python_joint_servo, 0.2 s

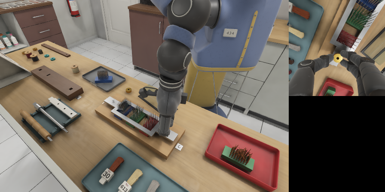R joints -34 137 25 112 -58 27 -25, 697 -430 77, 0 0 -100, -98 19 0, 18, tips 0 -21 176, 15 19 178, -15 21 178. Torso joints 496. Base. Camera 1036 -486 512, -75 -3 -66, -3 100 -1
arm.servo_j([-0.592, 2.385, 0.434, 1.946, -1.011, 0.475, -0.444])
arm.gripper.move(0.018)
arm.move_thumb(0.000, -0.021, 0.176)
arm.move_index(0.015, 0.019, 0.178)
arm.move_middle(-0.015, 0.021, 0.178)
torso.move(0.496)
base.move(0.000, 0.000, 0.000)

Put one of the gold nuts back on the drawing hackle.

arm.servo_j([-0.601, 2.384, 0.434, 1.947, -1.005, 0.468, -0.443])
arm.gripper.move(0.003)
arm.move_thumb(0.000, -0.009, 0.172)
arm.move_index(0.015, 0.011, 0.175)
arm.move_middle(-0.015, 0.010, 0.174)
